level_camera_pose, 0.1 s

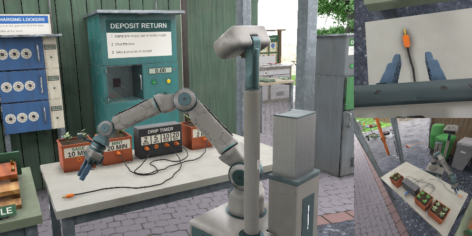R -421 521 1429, -51 83 -23, -41 1 91, 42. Base. Camera 602, -1 20 98, 100 4 0
R395630607449583477459501591042 B500500500

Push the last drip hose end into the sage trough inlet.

R389634601448582475457500590042
